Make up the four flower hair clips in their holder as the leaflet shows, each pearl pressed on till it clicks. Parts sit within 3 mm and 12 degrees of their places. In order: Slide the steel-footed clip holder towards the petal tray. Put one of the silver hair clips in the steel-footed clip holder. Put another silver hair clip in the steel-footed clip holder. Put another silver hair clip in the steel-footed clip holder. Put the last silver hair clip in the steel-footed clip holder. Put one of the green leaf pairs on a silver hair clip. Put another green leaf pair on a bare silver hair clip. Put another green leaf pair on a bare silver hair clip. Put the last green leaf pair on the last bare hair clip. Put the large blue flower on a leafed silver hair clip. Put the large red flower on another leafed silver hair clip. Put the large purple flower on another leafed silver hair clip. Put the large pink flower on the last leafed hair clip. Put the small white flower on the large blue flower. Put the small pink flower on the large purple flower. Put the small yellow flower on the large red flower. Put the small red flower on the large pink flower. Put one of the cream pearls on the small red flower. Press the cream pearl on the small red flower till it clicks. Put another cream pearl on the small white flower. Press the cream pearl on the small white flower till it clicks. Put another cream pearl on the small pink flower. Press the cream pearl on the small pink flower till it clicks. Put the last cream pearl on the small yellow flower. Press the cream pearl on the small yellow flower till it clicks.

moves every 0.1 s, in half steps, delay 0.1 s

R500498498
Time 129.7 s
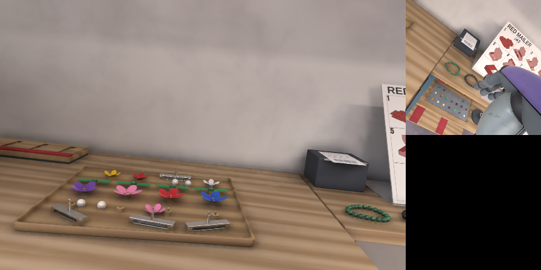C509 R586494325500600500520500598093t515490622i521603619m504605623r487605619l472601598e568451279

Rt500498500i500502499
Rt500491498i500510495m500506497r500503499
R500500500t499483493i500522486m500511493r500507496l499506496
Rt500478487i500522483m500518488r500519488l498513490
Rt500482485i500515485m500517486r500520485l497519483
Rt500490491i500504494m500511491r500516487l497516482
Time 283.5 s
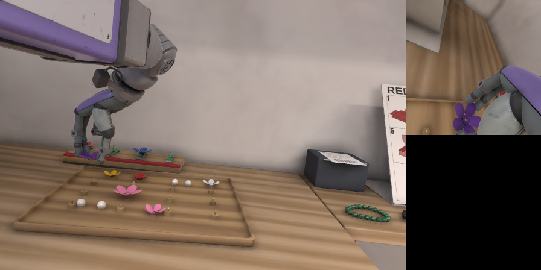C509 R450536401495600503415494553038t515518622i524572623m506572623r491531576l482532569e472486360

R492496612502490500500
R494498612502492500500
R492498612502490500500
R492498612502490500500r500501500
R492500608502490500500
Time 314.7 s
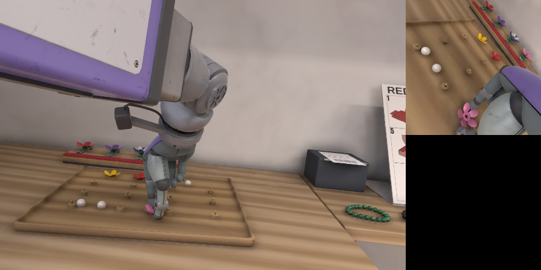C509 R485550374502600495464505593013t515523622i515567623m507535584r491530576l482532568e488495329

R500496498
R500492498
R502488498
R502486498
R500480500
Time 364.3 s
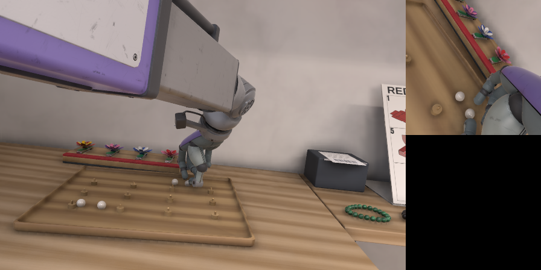C509 R498553414500600500458500591009t517528604i518567605m507537587r491531578l481532570e504499367

hold
hold
Rt500502500i500498500
Rt500505499i500495499
hold
Rt500503500i501495499
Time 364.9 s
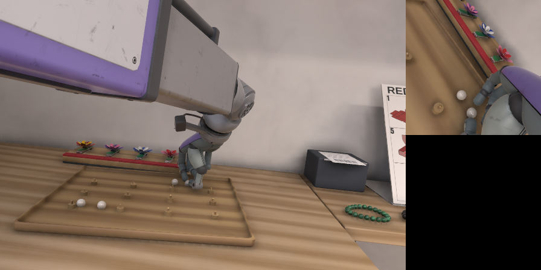C509 R498554414500600500458500591006t517530604i518565605m507537587r491531578l481532570e504500367

Ri501495499
Rt500501500
Rt500502500i500497500
Rt500504500i500498500
Rt500504500
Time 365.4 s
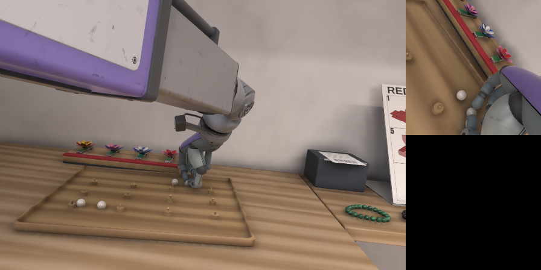C509 R498554414500600500458500591000t517534604i519559604m507537587r491531578l481532570e504500367

Rt500500499i500498499m500499499l501500500
Rt501501498i501497498m500498496r501499496l501500497
Rt501502498l502499496
Rm500498496r501499496
Rm500499496r500499496l501500497
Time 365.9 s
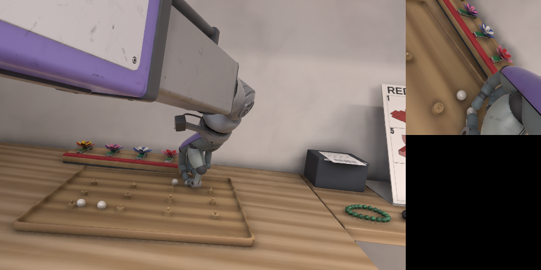C509 R498554414500600500458500591000t518535604i519557603m507535585r491531576l482532569e504500367

Rm500499496
Rr500500497l501500498
hold
R500500500
R498500500
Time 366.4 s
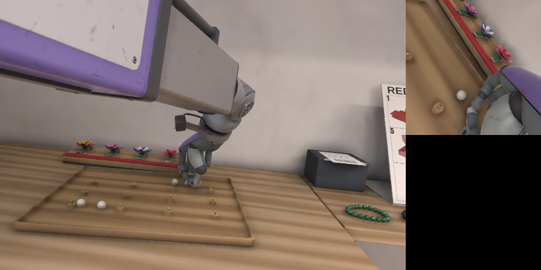C509 R498554414500600500458500591000t518536604i520557603m507534579r492530571l483531564e504500367

hold
hold
hold
R500496498
R500492498
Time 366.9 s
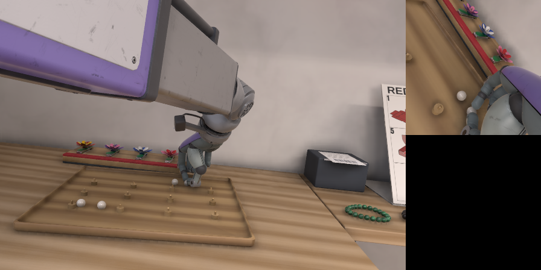C509 R498554414500600500458500591000t518536604i520557603m507534579r492530571l483531564e503500367

R500488500
R500484500
R500474498
R500464500500502498500
R495452512500506500500
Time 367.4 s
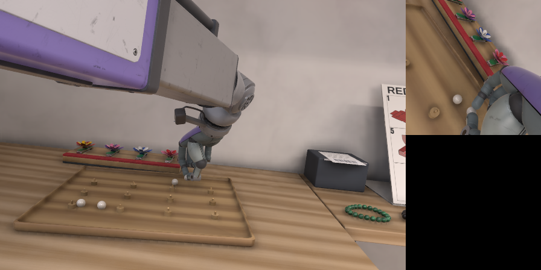C509 R498550414500600500458500591000t518536604i520557603m507534579r492530571l483531564e503497367

R489446529500512500500
R479450552500520500500
R471464574500530500500
R465478589500536500500
R465492593502538500500
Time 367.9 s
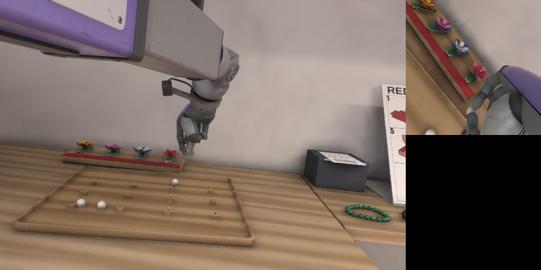C509 R493539426500600499473501596000t518536604i520557603m507534579r492530571l483531564e497488375

R465498589502536500500
R468502579502532498500
R474504566502526498500
R479508552502520498500
R487510533502514500500
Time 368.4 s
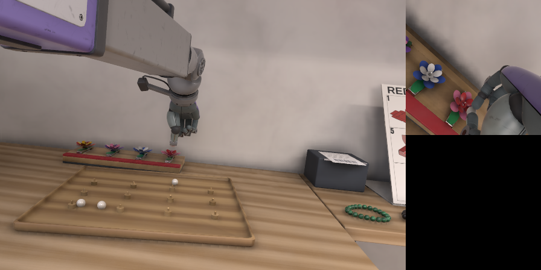C509 R486540445500600499498501600000t518536604i520557603m507534579r492530571l483531564e485488393

R494510518502508500500
R499506506500504500500
hold
hold
hold
